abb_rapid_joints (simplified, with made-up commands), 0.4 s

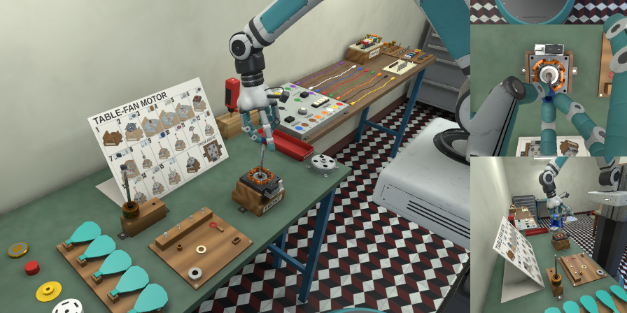R joints -11 36 99 4 62 -27, 525 105 227, -31 -1 -95, 77 58 -25, 10, tips 0 -13 146, 89 -29 145, 8 11 146, -8 11 146, -95 -31 143. Torso joints 798. Base. Camera 4 819 761, 54 -62 -57, -74 -68 4
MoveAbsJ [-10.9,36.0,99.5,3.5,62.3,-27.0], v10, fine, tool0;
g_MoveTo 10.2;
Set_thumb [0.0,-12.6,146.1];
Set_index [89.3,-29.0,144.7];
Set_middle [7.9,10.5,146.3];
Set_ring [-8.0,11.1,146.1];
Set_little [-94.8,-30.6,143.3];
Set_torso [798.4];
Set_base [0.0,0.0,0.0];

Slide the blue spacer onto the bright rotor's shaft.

MoveAbsJ [-11.0,36.6,100.1,3.6,61.0,-27.0], v30, fine, tool0;
g_MoveTo 0.0;
Set_thumb [0.0,-2.2,140.4];
Set_index [89.8,-29.2,144.5];
Set_middle [1.9,3.5,141.2];
Set_ring [-1.6,4.0,141.2];
Set_little [-99.5,-32.1,139.9];
